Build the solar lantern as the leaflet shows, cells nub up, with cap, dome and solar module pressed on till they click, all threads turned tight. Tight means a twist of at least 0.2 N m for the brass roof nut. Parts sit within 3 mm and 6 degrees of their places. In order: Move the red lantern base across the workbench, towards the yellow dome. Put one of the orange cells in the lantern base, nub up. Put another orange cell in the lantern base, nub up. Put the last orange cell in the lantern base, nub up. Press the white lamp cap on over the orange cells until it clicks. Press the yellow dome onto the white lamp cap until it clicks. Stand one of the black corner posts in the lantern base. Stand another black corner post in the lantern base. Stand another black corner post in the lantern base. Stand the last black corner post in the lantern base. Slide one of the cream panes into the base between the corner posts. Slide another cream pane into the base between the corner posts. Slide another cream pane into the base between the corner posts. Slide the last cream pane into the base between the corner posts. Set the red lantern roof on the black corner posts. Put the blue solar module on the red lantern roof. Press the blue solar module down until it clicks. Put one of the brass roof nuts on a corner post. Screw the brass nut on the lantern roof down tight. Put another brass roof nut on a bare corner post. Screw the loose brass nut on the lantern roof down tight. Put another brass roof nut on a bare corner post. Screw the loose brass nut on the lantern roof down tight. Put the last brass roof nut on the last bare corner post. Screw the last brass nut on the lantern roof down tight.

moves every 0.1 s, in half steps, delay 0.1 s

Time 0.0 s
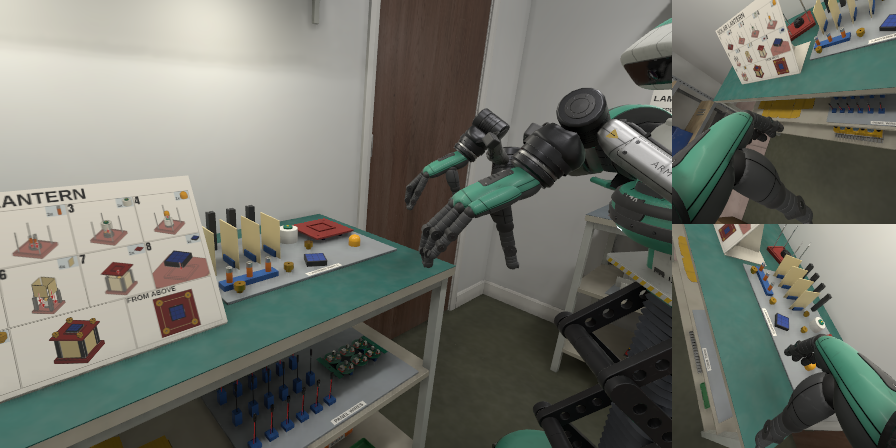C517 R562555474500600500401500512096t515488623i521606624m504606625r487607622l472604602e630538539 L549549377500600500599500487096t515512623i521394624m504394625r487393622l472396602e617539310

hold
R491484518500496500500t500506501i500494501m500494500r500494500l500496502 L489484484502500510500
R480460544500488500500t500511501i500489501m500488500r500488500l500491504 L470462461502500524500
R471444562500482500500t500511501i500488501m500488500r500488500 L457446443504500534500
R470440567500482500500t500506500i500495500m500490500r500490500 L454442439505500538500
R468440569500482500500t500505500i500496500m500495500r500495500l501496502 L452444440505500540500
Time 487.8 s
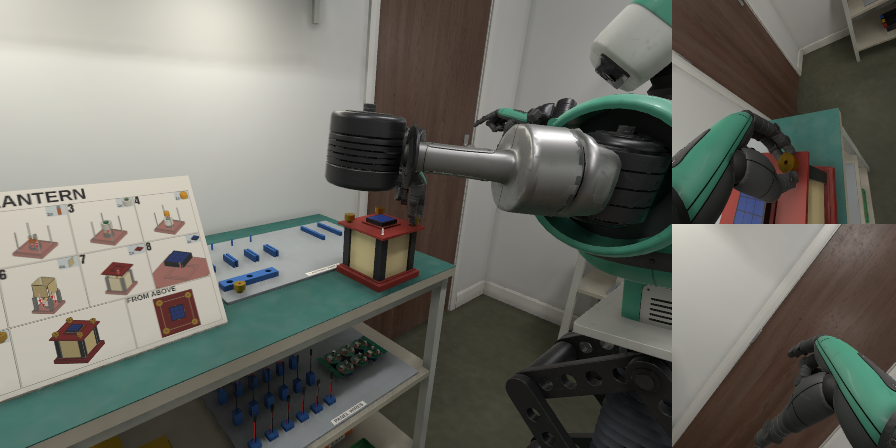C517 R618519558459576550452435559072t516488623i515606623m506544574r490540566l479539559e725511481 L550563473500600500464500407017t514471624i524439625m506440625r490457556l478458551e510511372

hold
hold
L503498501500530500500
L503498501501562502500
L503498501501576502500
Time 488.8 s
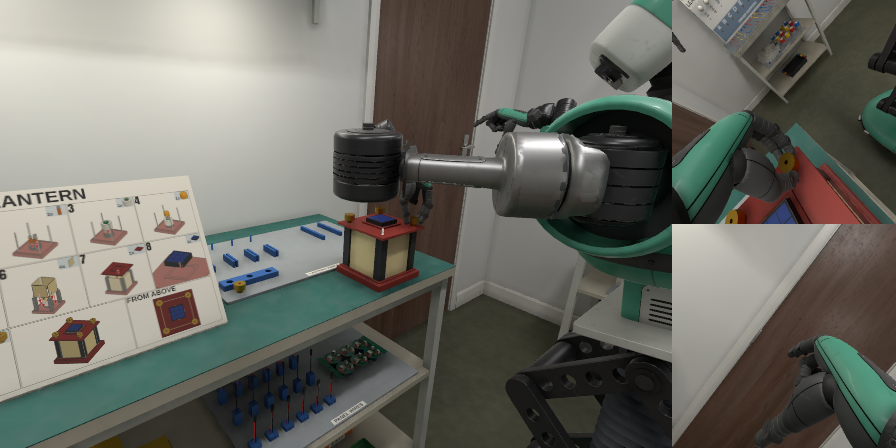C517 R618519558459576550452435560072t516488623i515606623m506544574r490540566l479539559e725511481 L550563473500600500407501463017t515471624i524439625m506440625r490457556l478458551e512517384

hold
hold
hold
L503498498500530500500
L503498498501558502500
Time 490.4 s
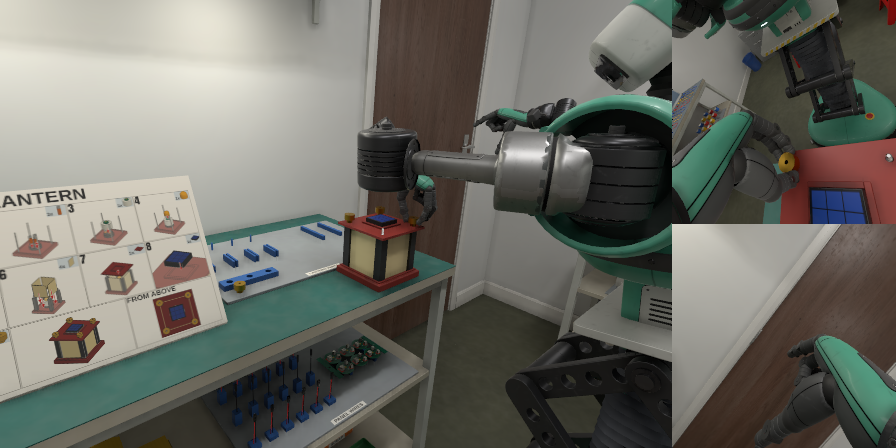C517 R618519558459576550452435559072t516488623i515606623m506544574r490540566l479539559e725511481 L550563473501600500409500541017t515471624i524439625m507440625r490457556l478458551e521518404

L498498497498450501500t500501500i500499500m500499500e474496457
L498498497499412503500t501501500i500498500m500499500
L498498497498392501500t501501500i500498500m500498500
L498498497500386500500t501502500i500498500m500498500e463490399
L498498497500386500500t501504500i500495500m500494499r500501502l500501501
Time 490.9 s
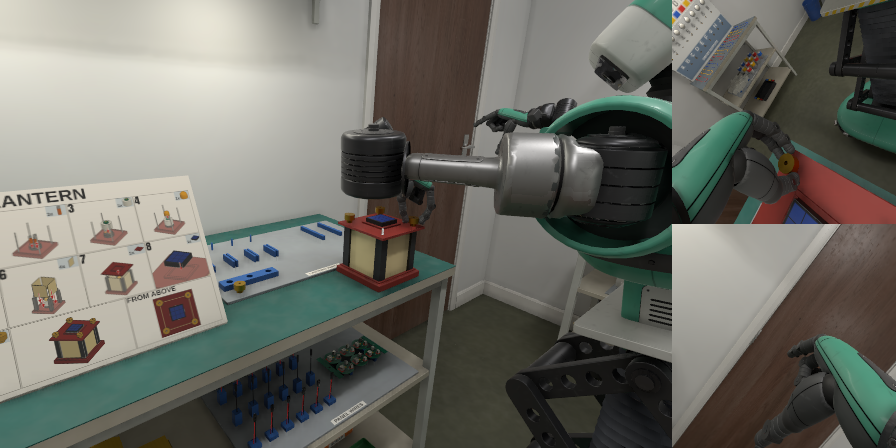C517 R618519558459576550452435559072t516488623i515606623m506544574r490540566l479539559e725511481 L550563473499600499402499479023t515474624i524436625m507436626r490457556l478458551e514518391

L499498498500388500500t500502500m500494499r501504503l500501503
L499500498500396500500i499497500m499495499r500501505l500501503
L500500500502404499500t500499500m500499500r500501503l501502506e495466452
L502500499502408499500r500499505
L502500499500410500500t500499500r500501505l500500503
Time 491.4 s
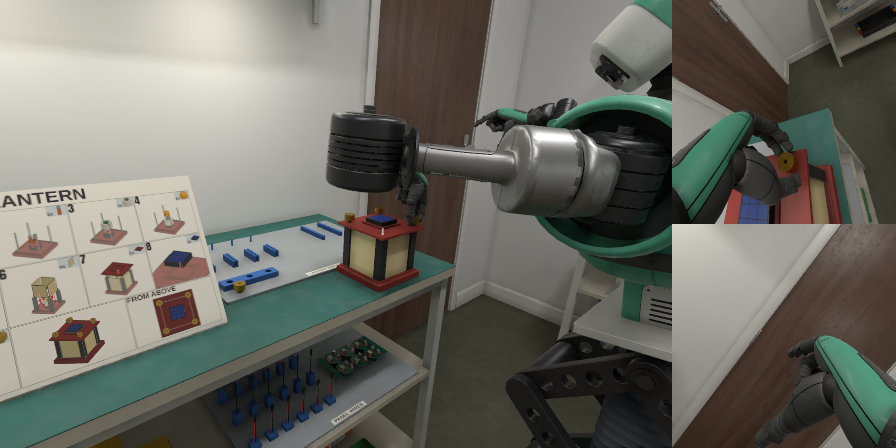C517 R618519558459576550452435559072t516488623i515606623m506544574r490540566l479539559e725511481 L550563472500600499468499405030t515476624i524432625m507431625r490459561l479461557e510510371

L502500499499410503500r500501505l500500502
L500500500499404503500r500500502
L500500500499396503500r500500501
L498500501499390503500l501500501
L500500500499388503500
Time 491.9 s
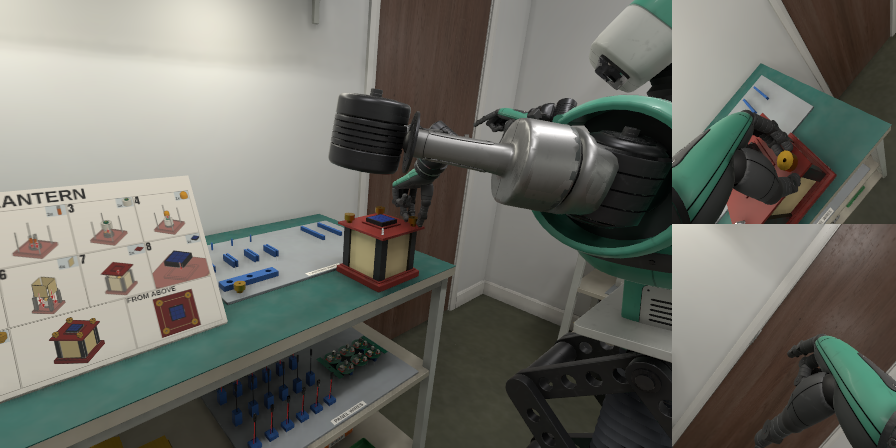C517 R618519558459576550452435559072t516488623i515606623m506544574r490540566l479539559e725511481 L550563472501600500545499411029t516475624i524432625m507431625r490460566l478461559e511507377

L500500500498386504500e536492604
L500498500497392502500
L500498500498428504500
L502498499498470504500
hold
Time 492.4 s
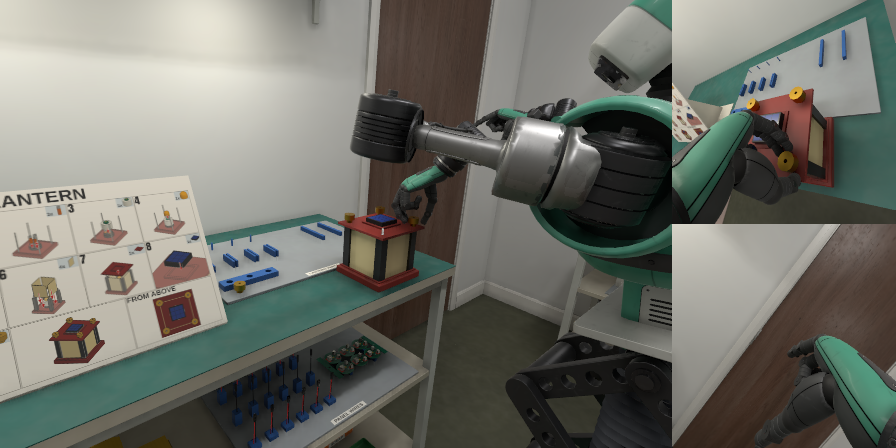C517 R618519558459576550452435559072t516488623i515606623m506544574r490540566l479539559e725511481 L550563473500600500596500473029t516475624i524432625m507431625r490460566l479461560e519506400

L499500498
hold
L500500500
hold
Lt499495500i500504500m500504500
Li500505500
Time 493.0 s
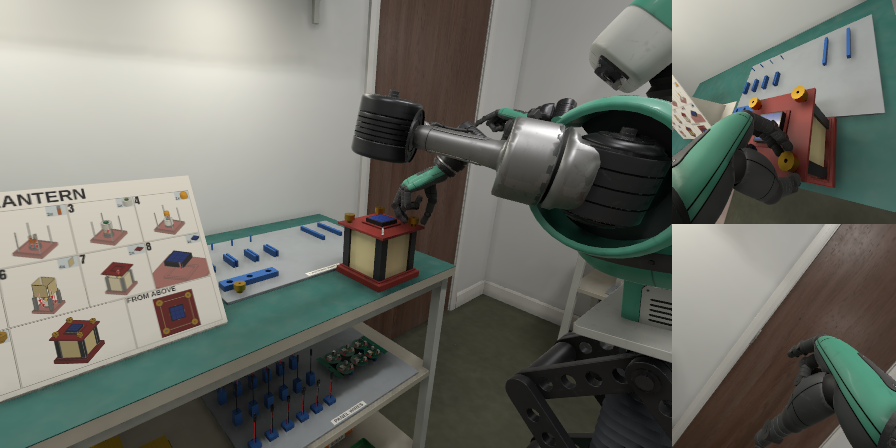C517 R618519558459576550452435559072t516488623i515606623m506544574r490540566l479539559e725511481 L550563473499600500596501473029t516475624i524432625m507431625r490460566l479461560e519506400

L500500500501500497500t500495500m500504500
L500500500t500495500i500500499m500504500
L500500500500500500500t501500500i500499500m500504501
Lt500497499i500502500m499500500
Lt501487496i499507499m499505498r500500498l500500499
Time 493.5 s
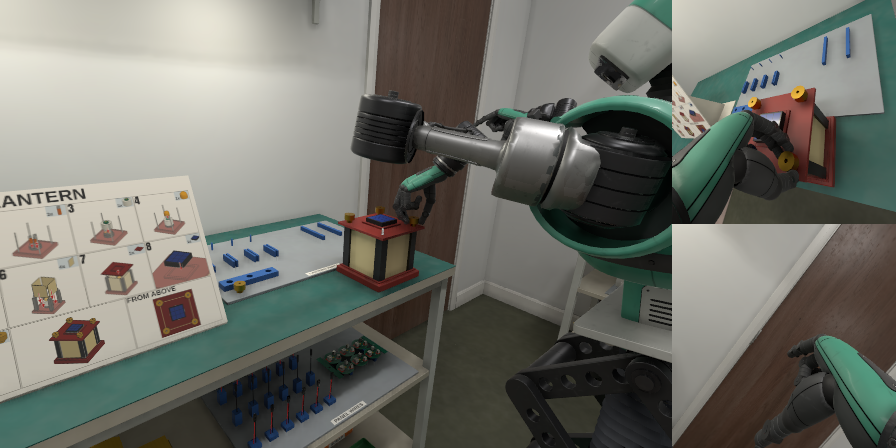C517 R618519558459576550452435559072t516488623i515606623m506544574r490540566l479539559e725511481 L550563473500600500596500473022t515471625i524434625m507436626r490460566l479461560e519507400

Lt501483495i499509498m499506497r500500497l500500497
L500500500500508500500t502481494i499509497m500508496
L500498500500536500500i499509497r500500497l501500497e484494470
L500498500502564499500t502481494i498510497m500508497r500500497l501499498
L498498501502576499500l501499498e472496433
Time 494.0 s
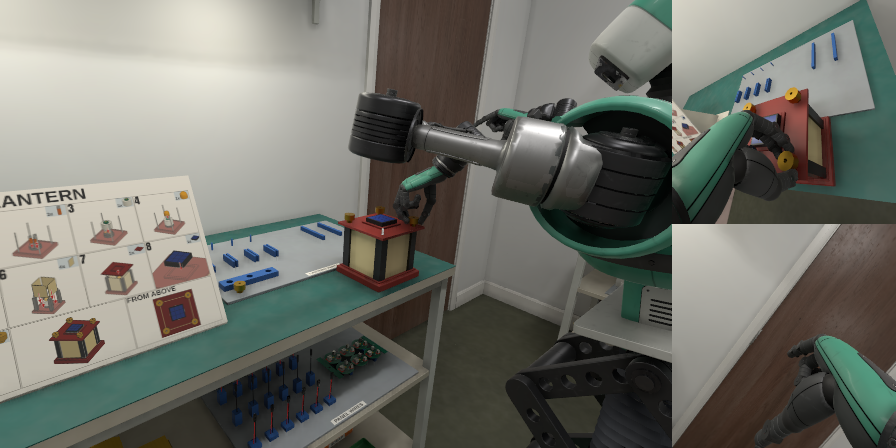C517 R618519558459576550452435559072t516488623i515606623m506544574r490540566l479539559e725511481 L550563473500600500590500457018t515469624i524436625m506437625r490460562l479461556e518506398

L499498503502576499500r500500497l500500498
L501498502502576499500t502479493i499510497m500509497l500500498
L501498502502568499500t503476492i499511497m500510496r500499497l500500498
L502498503502540499500t503475491i498512496m500511495l500499498
L502498503t503477492i498510497m500509496
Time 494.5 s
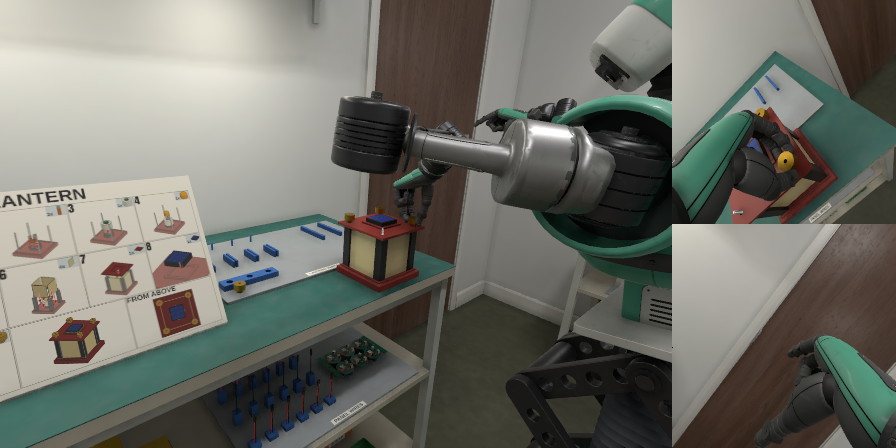C517 R618519558459576550452435559072t516488623i515606623m506544574r490540566l479539559e725511481 L550563473500600500545500411017t514469624i524437625m506437625r491459558l479460553e511508380

Lt504475490i498511496m499510495r499499498l500499499
Lt504473490i498512496m499511495l500499499
Lr499499499
L501498502500508500500r500498499
L501498502500536500500e497500479
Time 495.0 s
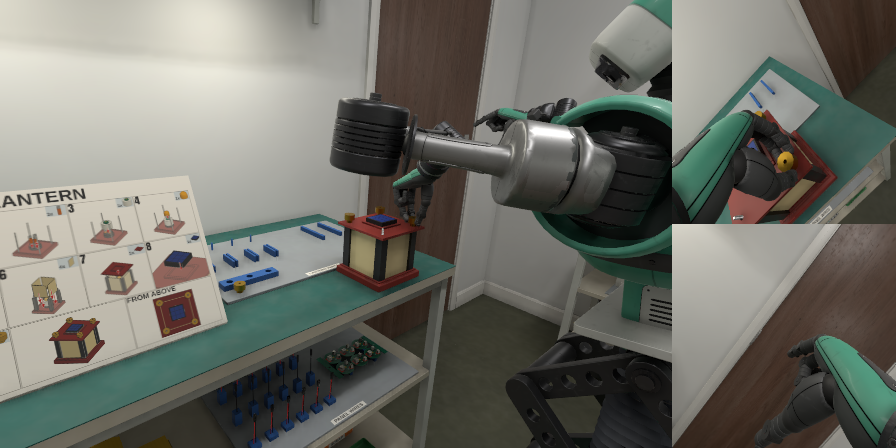C517 R618519558459576550452435559072t516488623i515606623m506544574r490540566l479539559e725511481 L550563473500600500544500410017t514469624i523437625m505438625r490458556l478458551e511508380

L502498503500562500500
L502498503502574499500
L502498503502576499500e496508474
L502496503502574499500
L502496503502566499500
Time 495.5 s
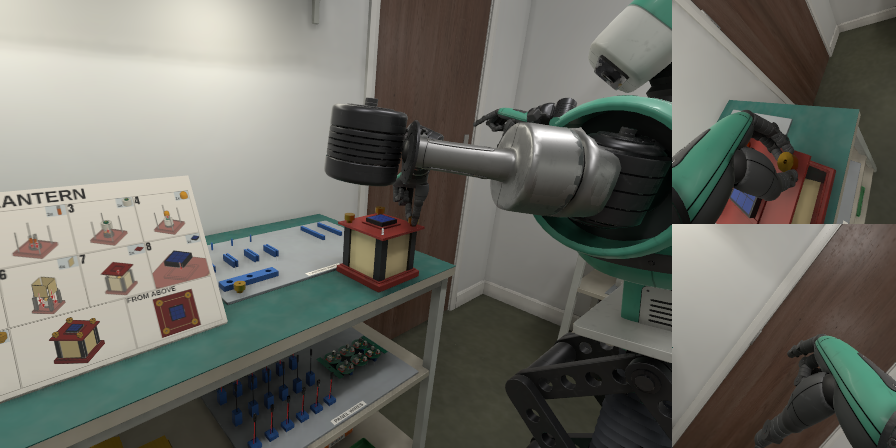C517 R618519558459576550452435559072t516488623i515606623m506544574r490540566l479539559e725511481 L550563473500600499481499402017t515470624i523437625m505438625r490457556l478458551e510510372

L503496505502540499500
L503496505502514499500
hold
hold
Lt501473489i499512496m501509496
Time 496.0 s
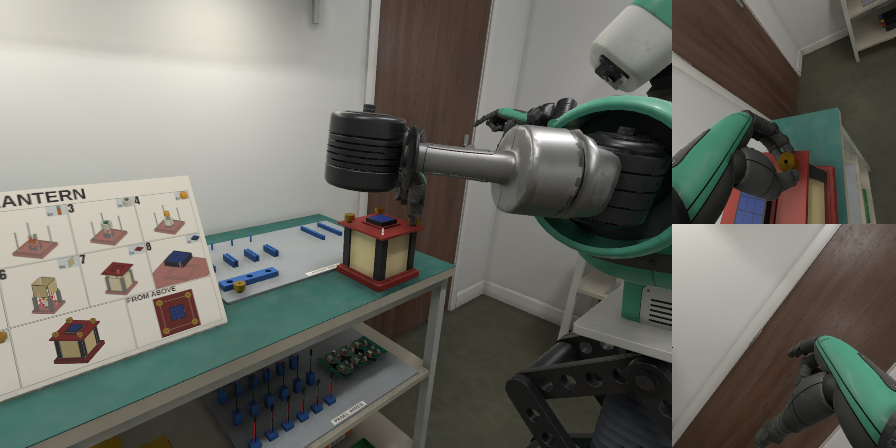C517 R618519558459576550452435559072t516488623i515606623m506544574r490540566l479539559e725511481 L550563473500600500464500407017t516470625i523437625m505439624r490457556l478458551e510512372

hold
L504496502500518500500
L504496502500548500500
L504496502500570500500
L505496504499578498500e506518541
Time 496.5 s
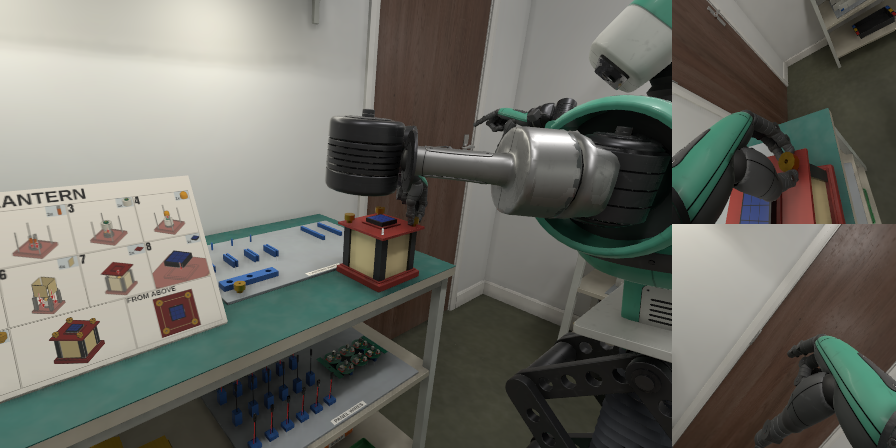C517 R618519558459576550452435559072t516488623i515606623m506544574r490540566l479539559e725511481 L550563473499600500439500421017t515470624i524437625m507438625r490457556l478458551e510514374

L507496503499578498500
L505496501499578498500
L505496501499558498500
L505496501499528498500
L507496500
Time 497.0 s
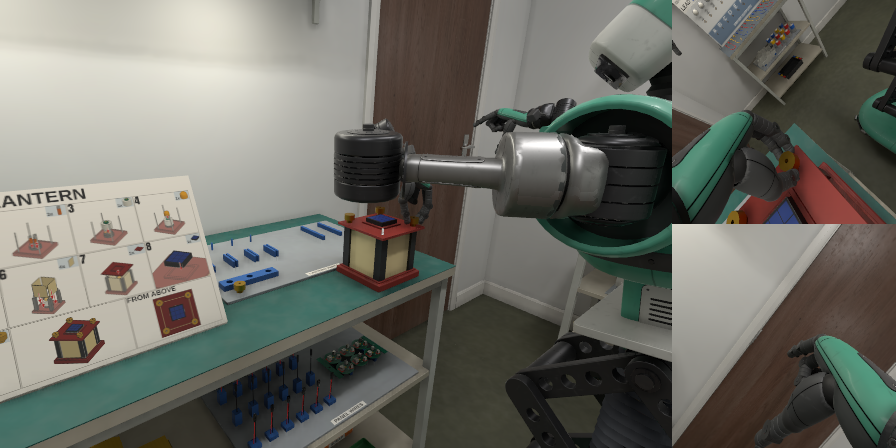C517 R618519558459576550452435559072t516488623i515606623m506544574r490540566l479539559e725511481 L550563473500600500407500462017t517470624i524437625m507439625r490457556l478458551e512518384

L507496500500502500500t499473490
hold
hold
L505496501499514498500
L505496501499528498500e508496525
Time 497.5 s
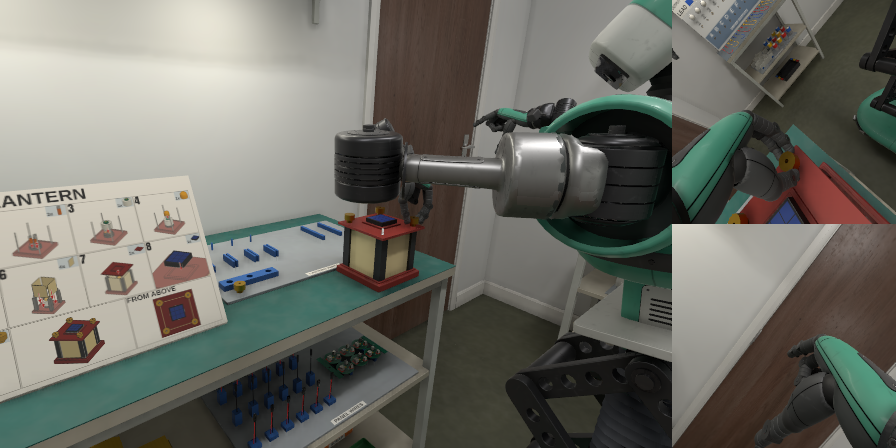C517 R618519558459576550452435559072t516488623i515606623m506544574r490540566l479539559e725511481 L550563473500600501407500464017t517470624i524437625m507439625r490457556l478458551e512518385

L507496500498534501500t498473490
L507496500498534501500
L507496500499534498500
L507496500499534498500
L506496499498534501500
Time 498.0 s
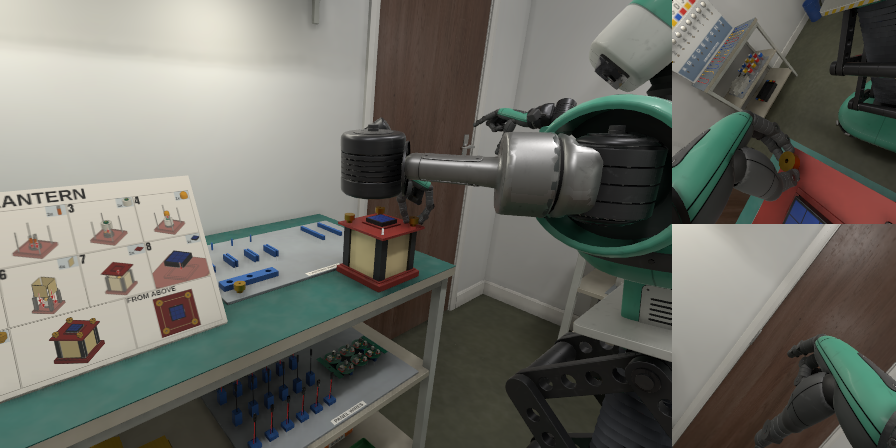C517 R618519558459576550452435559072t516488623i515606623m506544574r490540566l479539559e725511481 L550563473500600501400500493017t517470624i524437625m507439625r490457556l478458551e514518391

L506496499498534501500
L507496500497534499500t497473489
L506496499499532498500
L506496499500522500500
hold
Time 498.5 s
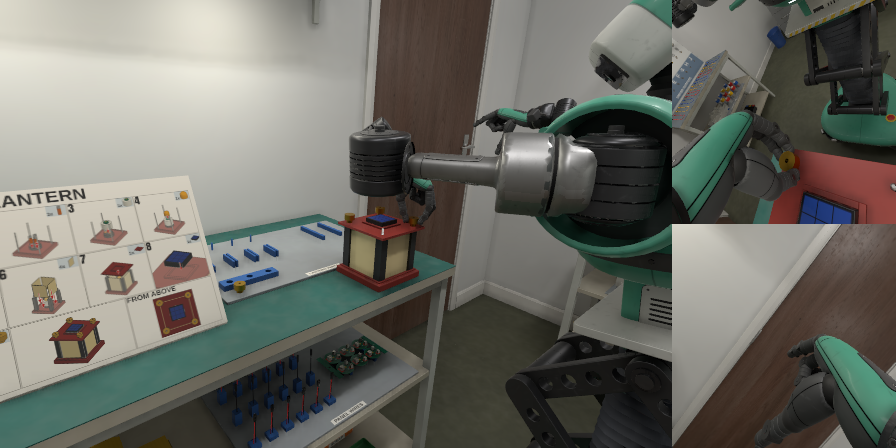C517 R618519558459576550452435559072t516488623i515606623m506544574r490540566l479539559e725511481 L550563473500600501402500521017t517470624i524437625m507439625r490457556l478458551e518519399

Lt495473490m499508496
L506496499497502499500
hold
hold
hold
L507496500498510501500e505492509
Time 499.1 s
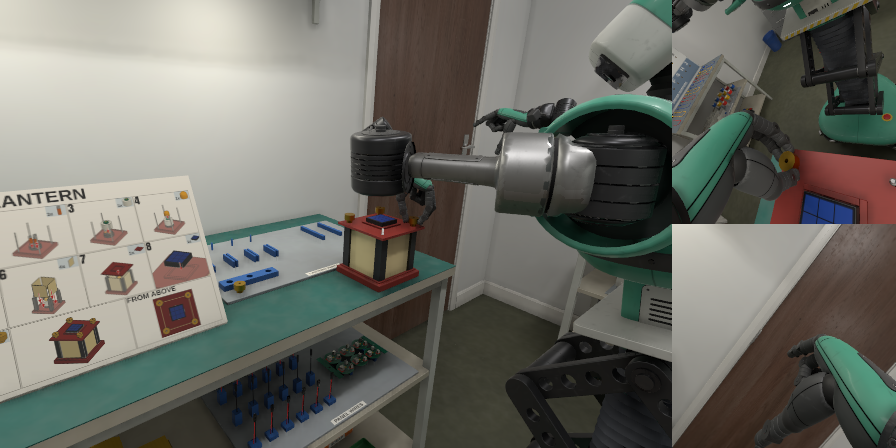C517 R618519558459576550452435559072t516488623i515606623m506544574r490540566l479539559e725511481 L550563473500600500402500522017t517470625i524437625m506439624r490457556l478458551e518519400

L507496500498516501500
Lt494473489
L506496499499506498500
L506496499
hold
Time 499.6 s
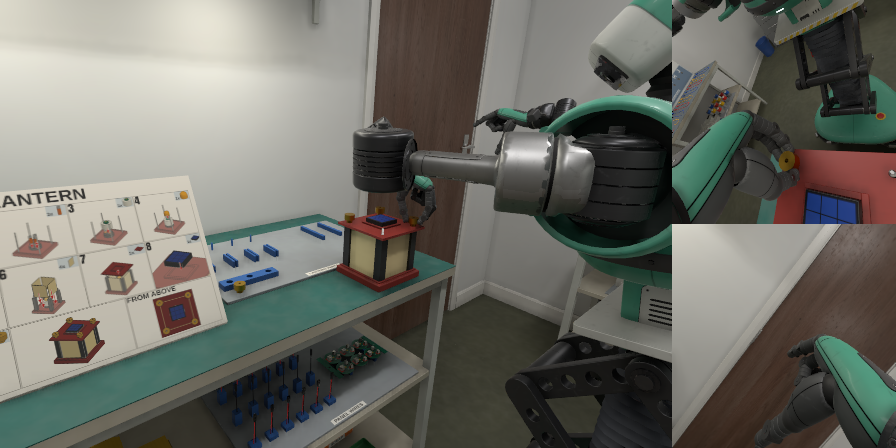C517 R618519558459576550452435559072t516488623i515606623m506544574r490540566l479539559e725511481 L550563473500600500404500528017t516470624i524436625m506439624r490457556l478458551e519518401

Lt502475491
Lt505483494i498511497m500505498
Lt506499500i499503499m500500501
Lt505511504i500498501m500496502
Lt505511503i500497500m500495501
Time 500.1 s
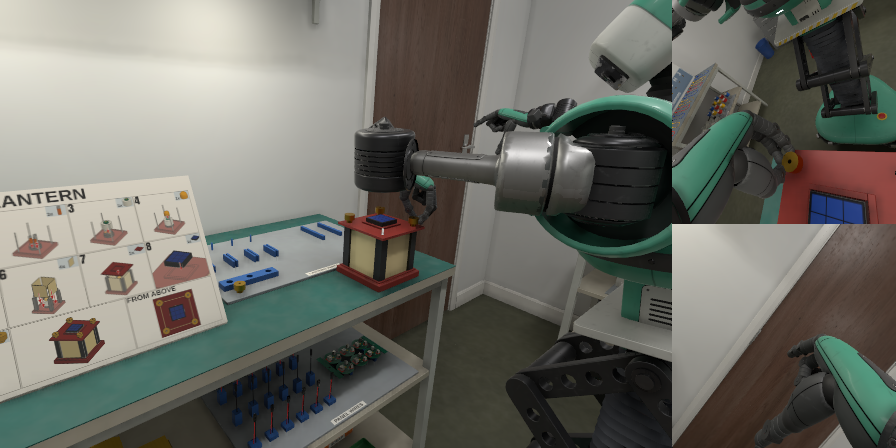C517 R618519558459576550452435560072t516488623i515606623m506544574r490540566l479539559e725511481 L551563474500600501404500529003t503458620i524438625m506444623r490457556l478458551e519518402

Lt505510503i500496500m500495501
Lt504506501i500496500m500496500
Lt503507500i500494500m500494500r500501501l500500501
Lt506509501i500494500m500492501r500502504l501502503
Lt507508501i500496500m500493501l501502505
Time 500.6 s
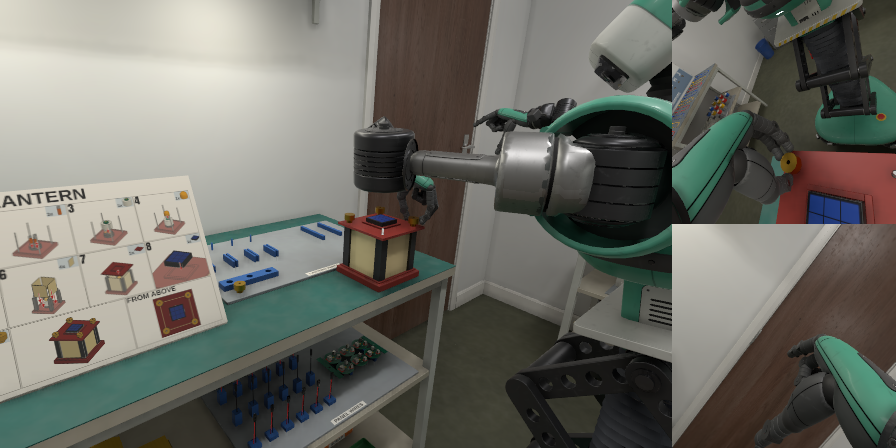C517 R618519558459576550452435559072t516488623i515606623m506544574r490540566l479539559e725511481 L551563473500600500404500529023t507472623i524432625m506436624r490457556l478458551e519518402

Lt505504501m500495501r500501507l500501503
Lt503500500r500501505l500501502
Lt501499500r500501504l500500502
Lr500500502
Lr500500502l500500502
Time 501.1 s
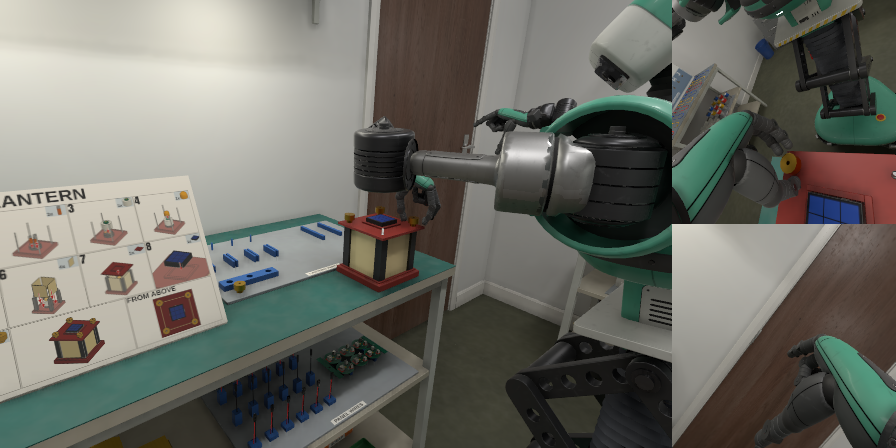C517 R618519558459576550452435559072t516488623i515606623m506544574r490540566l479539559e725511481 L551563473500600500404500529035t515479624i524428625m506429625r490460564l478461557e519518402

Ll500500502
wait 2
L500500500500496500500i500501500l501500501
L498500501500488500500t501493499i499504499m500503499r500500499l501500500
L497500499498458501500t500498500i500502500m500502500r500500501l501501501
L499498498498426501500t501495500i500502500m500502500r499500500e468496435
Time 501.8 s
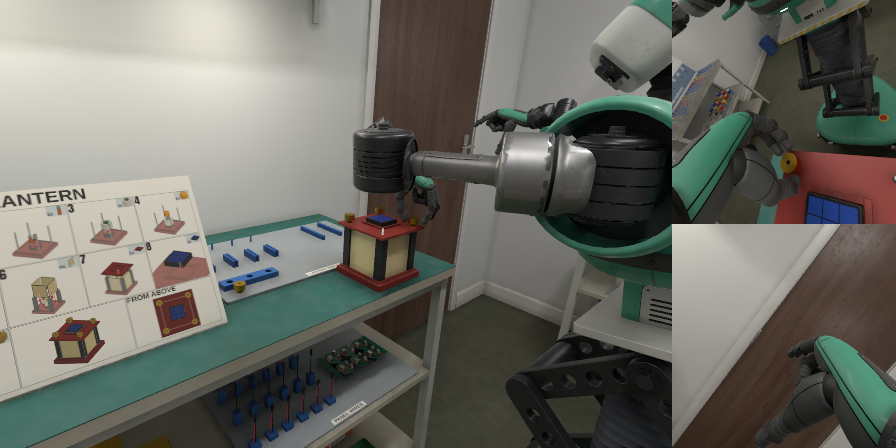C517 R618519558459576550452435559072t516488623i515606623m506544574r490540566l479539559e725511481 L551563473500600499401500516029t515475624i523431625m506431625r490460566l479461559e518519399

L499498498500410500500t501487497i499507499m500506499r500500498l500500498
L499498498502406499500t502477493i499512497m500511496r500500497
L501500497502406499500t500502501i500499501m500499501r500500501l500500501e475486419
L506498499500408500500t502506502i501495501r500500502l500500502
L506498499500408500500t504507502i500495501m500493503
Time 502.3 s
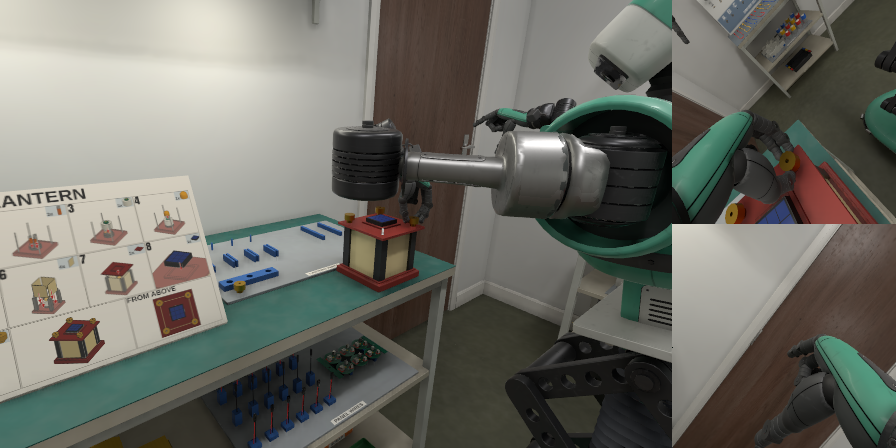C517 R617519558459576550452435559072t516488623i515606623m506544574r490540566l479539559e725511481 L550563473499600499421499438025t514473624i524433625m506433625r490460566l479461559e511515379

L504498500502412499500t503504501i500498500m500498501
L502496499503444498500
L500498500t500499500i500501500
Lt499498499
L500500500500500500500m500500499
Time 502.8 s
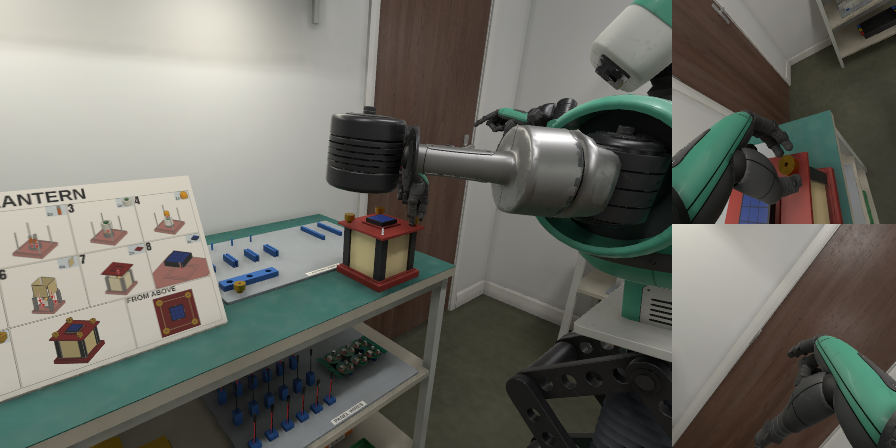C517 R618519558459576550452435559072t516488623i515606623m506544574r490540566l479539559e725511481 L551563473500600500453500412030t516476625i524431626m506431626r490460566l479461560e510512373

Le501492502
hold
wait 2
Lt500498500i500503500m500501500
L500500500t500495500i500506500m500504500
L500500500498500501500t500501500
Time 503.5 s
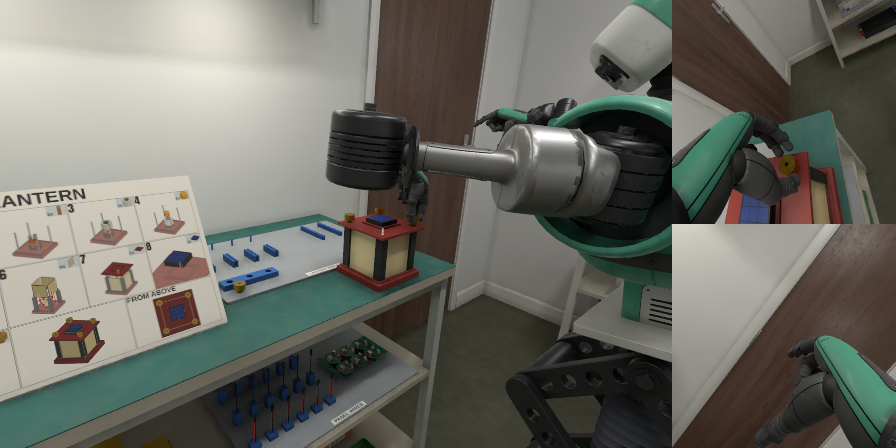C517 R618519558459576550452435559072t516488623i515606623m506544574r490540566l479539559e725511481 L551563473500600500453500412028t515475624i524433626m506432625r490460566l479461560e510511373

Lt500501500i500506500m500504500
Li500506500m500504501
Li500506500m500504500
Li500501500m500505500
Lm500505500
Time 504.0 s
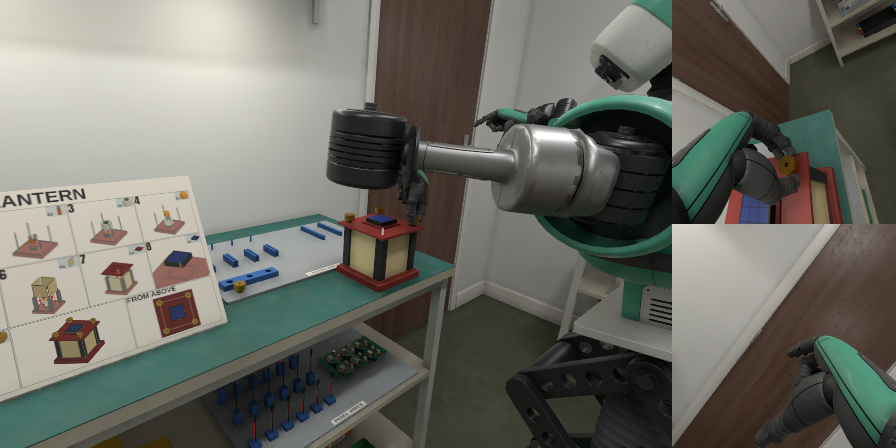C517 R618519558459576550452435559072t516488623i515606623m506544574r490540566l479539559e725511481 L551563473500600499453499412022t515476624i524440626m506438626r490460566l479461560e510511373

Lm500502500
Lt501489498i499508498m500504498r500500499l500500499
Lt502479494i498513496m500508495r500500497l500500497
Lt503472491i497516494m500512494l501500497
Lr500500497
Lt503473491i496516494m499513494r500500497l501499498
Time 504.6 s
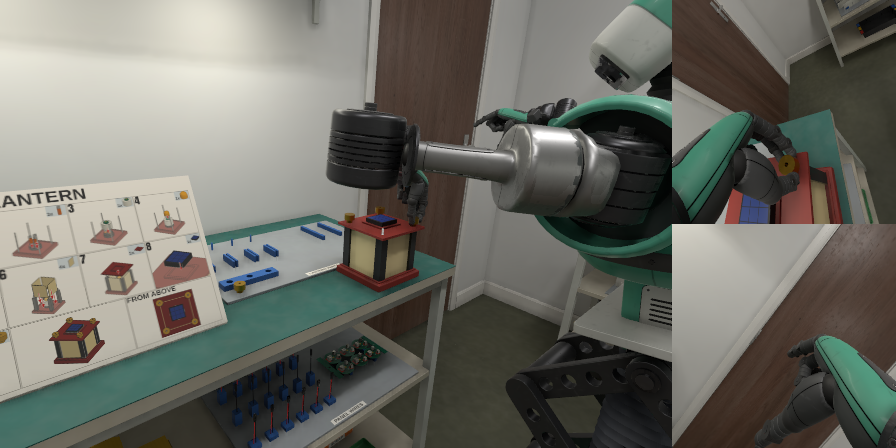C517 R618519558459576550452435559072t516488623i515606623m506544574r490540566l479539559e725511481 L551563473500600499453499412017t515473624i525442626m507440625r490460563l479461557e510511373

Ll501499498
Lr500500497l500500498
Lr500500497l500500498
hold
Lt503480494i498512495m500509496r500499497l500499498
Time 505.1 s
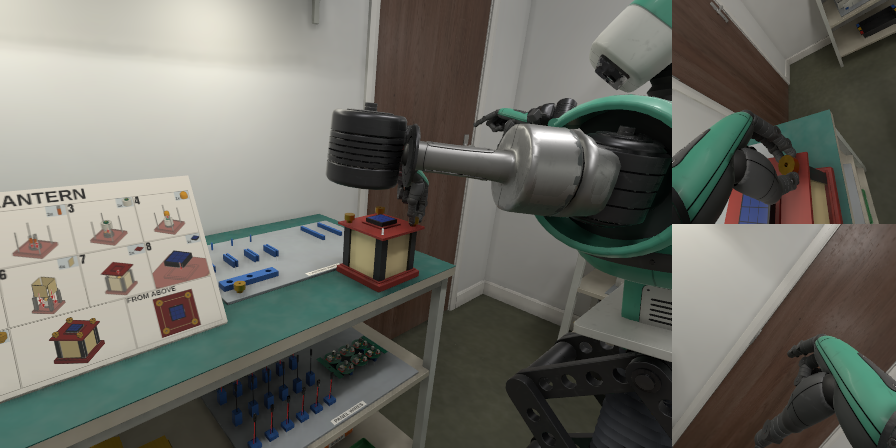C517 R618519558459576550452435559072t516488623i515606623m506544574r490540566l479539559e725511481 L551563473500600499453499412017t515473624i524442626m506441625r490460559l479460554e510511373

L499500498500508500500t503481495m500508497l500499498
L497500499502522499500
L499500498502530499500t502479494i497513496m500510496r500499499l500499499
L499500498500532500500t501476492i496515494m500511495l500499499
L499500498500524500500t500474491i496517494r499498499
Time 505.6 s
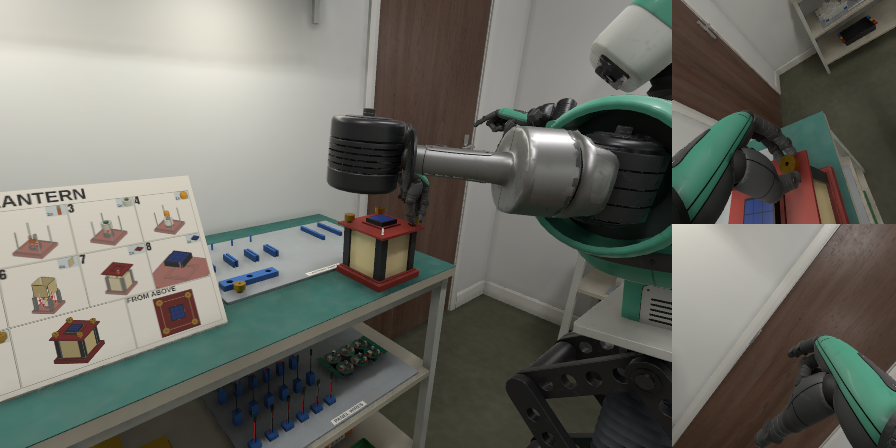C517 R618519558459576550452435559072t516488623i515606623m506544574r490540566l479539559e725511481 L550563473500600500440500420017t517473624i525441626m506441625r490459557l478459551e510513374

L499500498500512500500i496518493m499512495
Lt498474491
hold
hold
hold
L499500498500512500500t497474491m500510495
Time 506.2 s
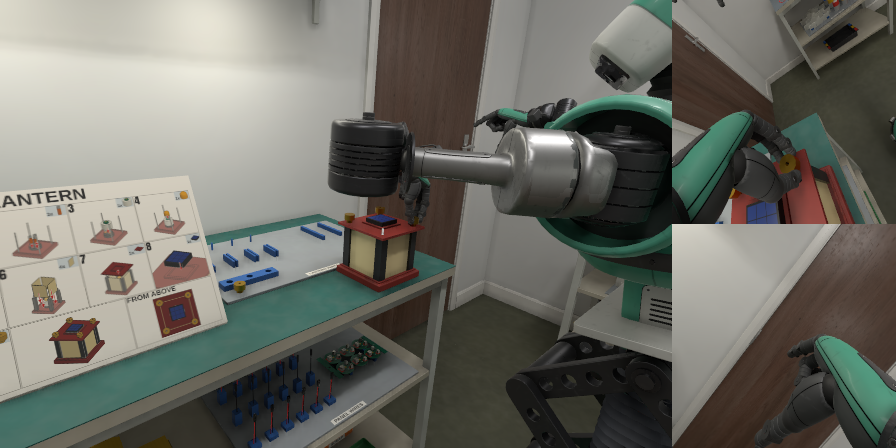C517 R618519558459576550452435559072t516488623i515606623m506544574r490540566l479539559e725511481 L550563473500600500433500425017t519472624i524441627m506441625r490457556l478458551e510514375

L499500498500520500500
L499500498500516500500t496475491
hold
Lt494475491
hold
hold
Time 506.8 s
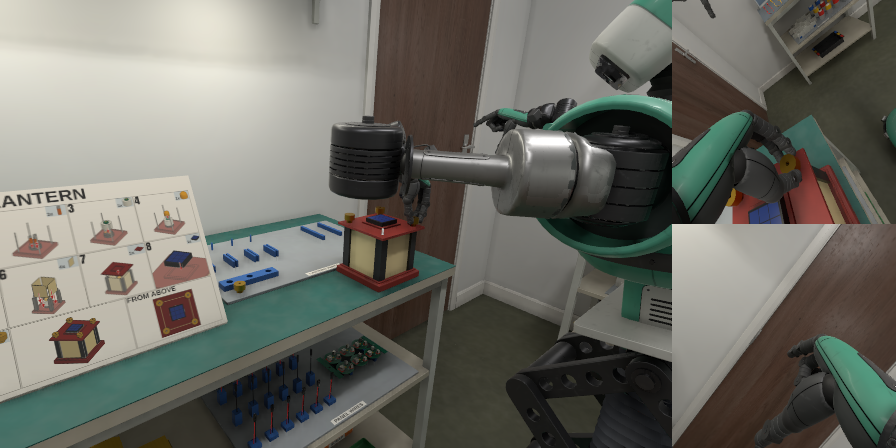C517 R618519558459576550452435559072t516488623i515606623m506544574r490540566l479539559e725511481 L550563473500600500427500432017t519472624i524440627m506441625r490457556l478458551e510515377

L499500498498510501500
L499500498498516501500
L499500498500512500500t493475491
hold
hold
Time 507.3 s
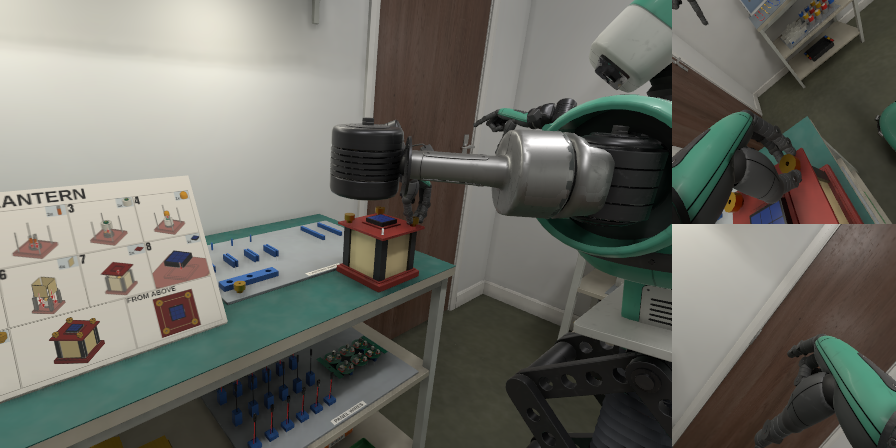C517 R618519558459576550452435559072t516488623i515606623m506544574r490540566l479539559e725511481 L550563473500600500422500437017t518472624i524441627m506441625r490457556l478458551e510516378

hold
L499500498500510500500t492475490
L499500498501516502500e502496511
L499500498501512502500
L499500498500506500500
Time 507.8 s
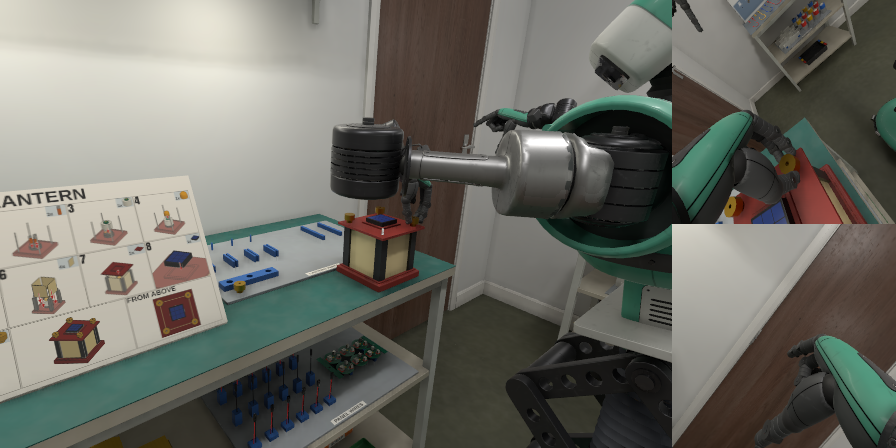C517 R618519558459576550452435559072t516488623i515606623m506544574r490540566l479539559e725511481 L551563473500600500418500442017t516473624i524441627m506441625r490457556l478458551e511516379

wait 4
Lt496480493i497515494m500508496
Lt498492498i499506498m500503499
Lt500501500i500499500m500499500
Lt500501500i500499500m500499500
L499500498t499502500i500499500m500498500
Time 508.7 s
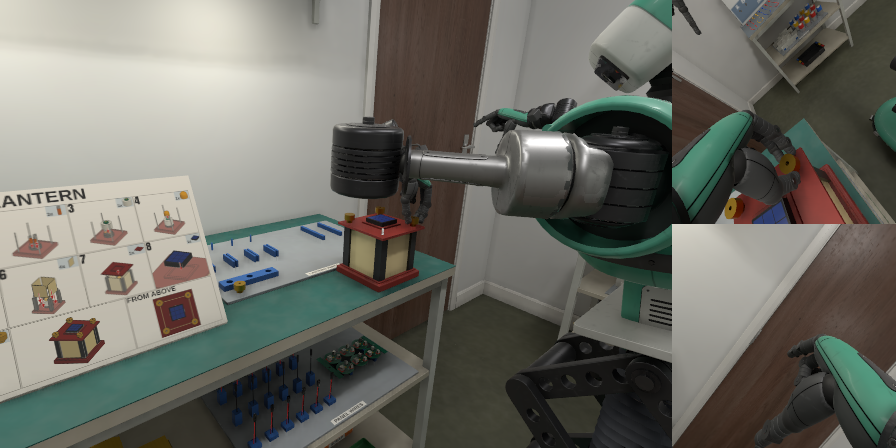C517 R618519558459576550452435559072t516488623i515606623m506544574r490540566l479539559e725511481 L550563473500600500417500444021t516474624i524438627m506439626r490457556l478458551e511516380

Lt499502500i499499500m500498500
Lt499505500i499495499m500494500r500500501l500500501
Lt499507500i500487498m500488499r500500503l501502503
Lt500504500i500488498r500501503l501502506
Lt500501500i500494499m500495500r500502507l500501503
Lt500498500i500501500l501502503
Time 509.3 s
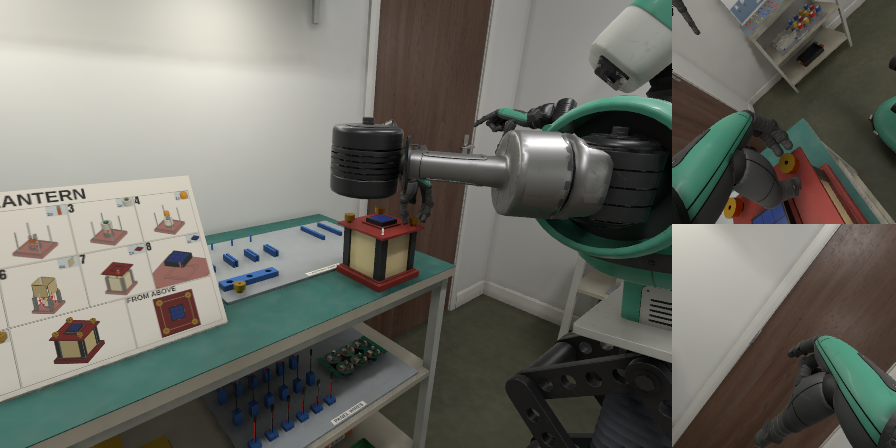C517 R618519558459576550452435559072t516488623i515606623m506544574r490540566l479539559e725511481 L550563473500600500417500444038t515480624i524427625m506428625r490458559l479460554e511516380

Lr500500504l501501503
Lr500500502l501501503
Lr500500502
Ll500500502
Ll500500501
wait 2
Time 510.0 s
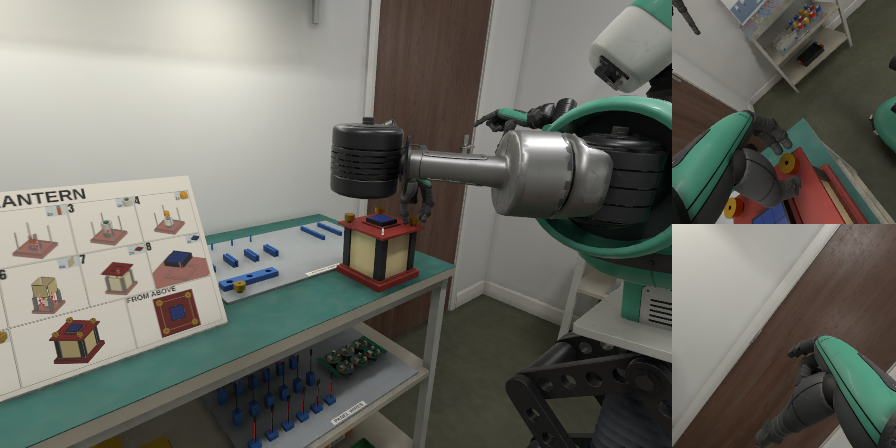C517 R618519558459576550452435559072t516488623i515606623m506544574r490540566l479539559e725511481 L550563473500600500417500444036t515479624i524428625m506428625r490460566l479461559e511516380

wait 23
L493472497500492500500t500501500i500499500m500499500
L485450495500484500500
L474456492500476500500
L468484489500468500500
L461498486500462500500
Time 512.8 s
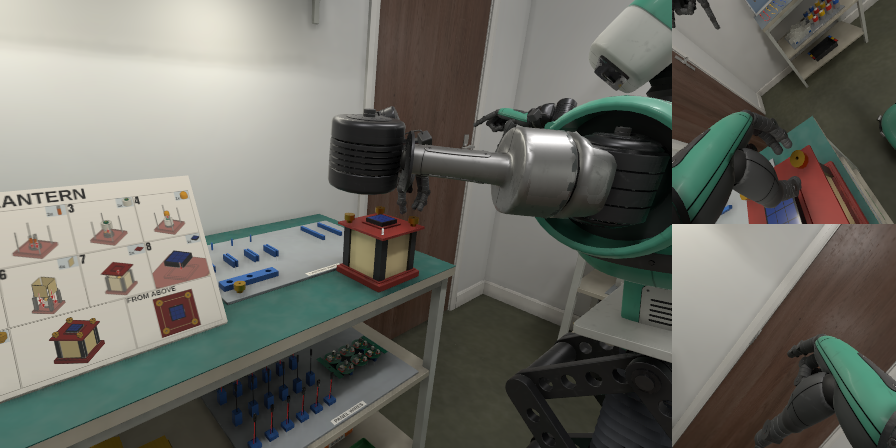C517 R618519558459576550452435559072t516488623i515606623m506544574r490540566l479539559e725511481 L546556472500600500428500431038t515479624i524427625m506427625r490460566l479461559e510513374

L459500485500462500500
L463500489500462500500e499484463
L469500491500462500500e500484469
L465500488498462501500
L459504485498462501500
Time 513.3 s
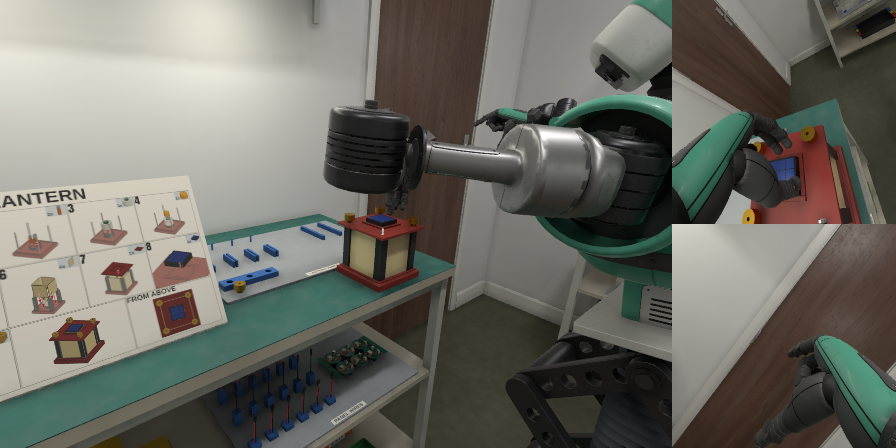C517 R618519558459576550452435559072t516488623i515606623m506544574r490540566l479539559e725511481 L537556469500600500453500412038t515479624i524427625m506427625r490460566l479461559e509510366

L454502485500462500500
L456504484500464500500
L460502487500462500500
L463502489500462500500
L465502488500462500500
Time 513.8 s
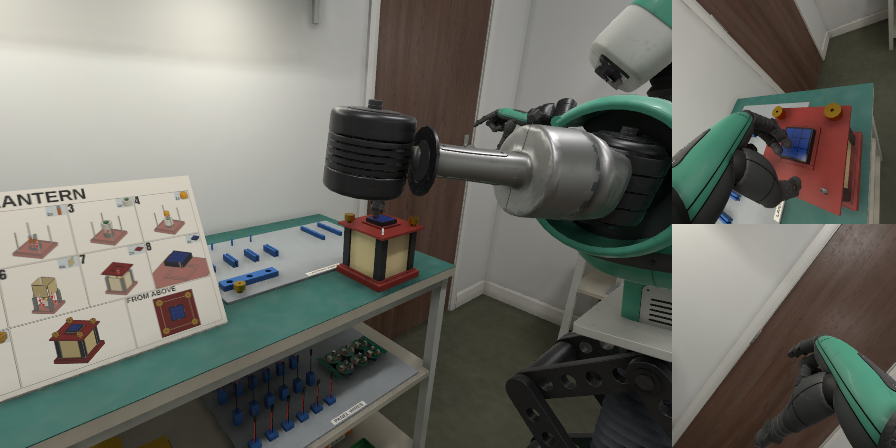C517 R618519558459576550452435559072t516488623i515606623m506544574r490540566l479539559e725511481 L525557465500600500490500401038t515479624i524427625m506427625r490460566l479461559e510510357

L465502488499462503500
L465502488498462501500
L462504488500464500500
L460506487500464500500
L460506487500462500500e502492492
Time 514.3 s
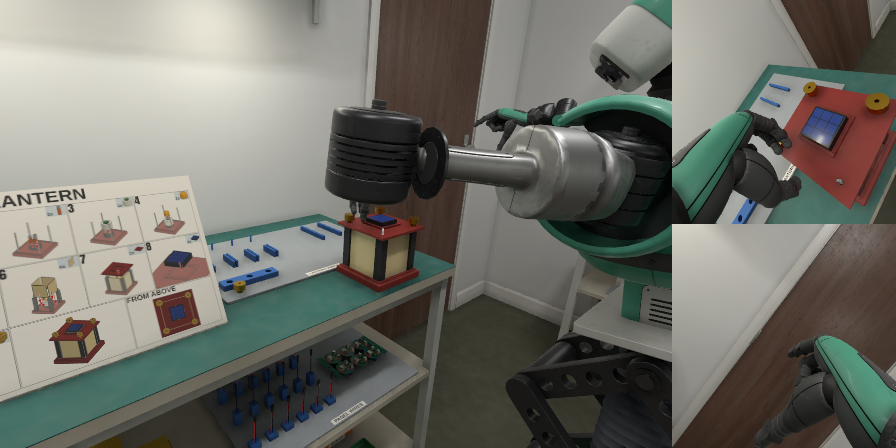C517 R618519558459576550452435559072t516488623i515606623m506544574r490540566l479539559e725511481 L516558462500600500521500402038t515479624i524427625m506427625r490460566l479461559e510510354

L460508487498462501500
L461510486499462503500
L464512487500462500500
L465514488500462500500
L463516489498462501500
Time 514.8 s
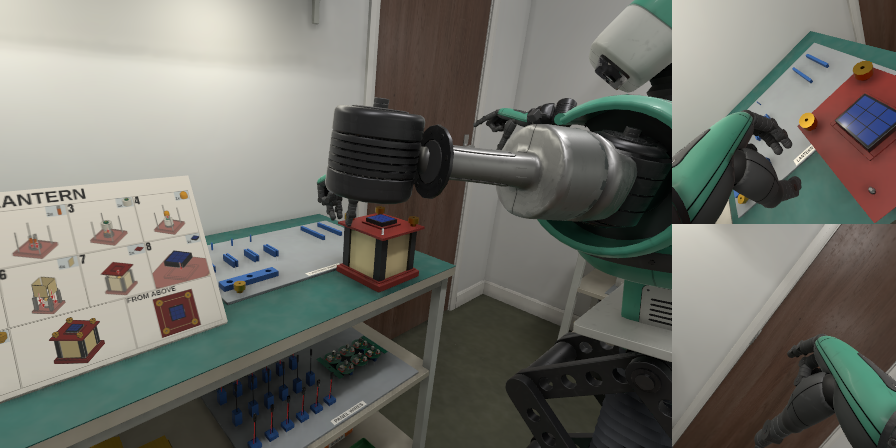C517 R618519558459576550452435559072t516488623i515606623m506544574r490540566l479539559e725511481 L504561459500600500556500417038t515479624i524427625m506427625r490460566l479461559e510510352

L463518489498462501500
L462518488500462500500
L460518487500462500500
L460518487498464501500
L462518488498464501500
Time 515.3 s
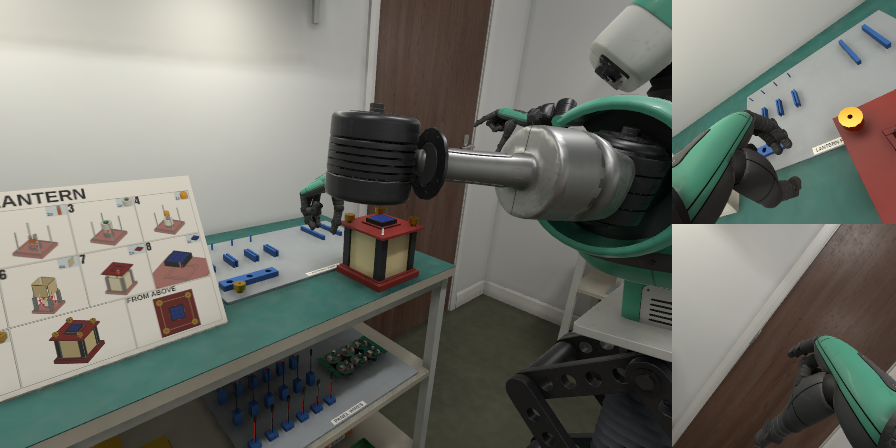C517 R618519558459576550452435559072t516488623i515606623m506544574r490540566l479539559e725511481 L495565456500600500579500439038t515479624i524427625m506427625r490460566l479461559e510511354

L462518488498462501500
L462518488501462502500e499494517
L462518488500462500500e498498520
L461516486500462500500e498504520
L462518488498462501500e498504524
